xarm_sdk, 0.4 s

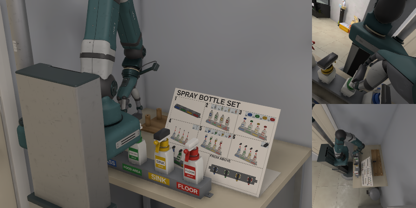R 262 37 226, 0 -26 -97, -100 1 0, 38, tips 16 10 125, 16 81 125, 6 45 63. Base. Camera -920 -945 889, 74 55 -38, 58 -81 -4
arm.set_servo_cartesian([261.9, 37.3, 226.2, 180.0, -15.0, -90.8])
arm.set_gripper_position(337)
arm.move_thumb(15.7, 9.9, 124.5)
arm.move_index(15.7, 81.0, 125.4)
arm.move_middle(6.2, 44.9, 63.0)
base.move(0.0, 0.0, 0.0)

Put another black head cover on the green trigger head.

arm.set_servo_cartesian([261.7, 37.1, 210.7, 179.8, -15.9, -91.1])
arm.set_gripper_position(199)
arm.move_thumb(16.9, 29.1, 122.3)
arm.move_index(16.4, 63.2, 123.3)
arm.move_middle(6.2, 44.3, 63.0)
